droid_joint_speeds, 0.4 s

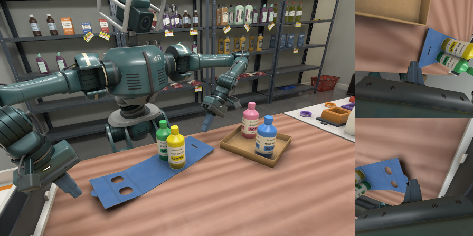R joints 88 73 -88 95 -73 86 -164, 440 -361 63, -4 30 -95, 10 -95 -30, 0. L joints 88 65 -100 128 99 -46 62, 360 119 40, 7 -61 -79, 8 -79 61, 0. Torso joints 266. Base. Camera 871 -322 393, -78 48 -41, 55 84 -6

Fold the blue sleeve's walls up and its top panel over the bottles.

[0.00, 0.00, 0.00, 0.00, 0.00, 0.00, 0.00, 1.00, -0.02, 0.02, -0.01, 0.00, 0.01, 0.02, -0.03, 1.00, 0.000, 0.000, 0.000, 0.000]
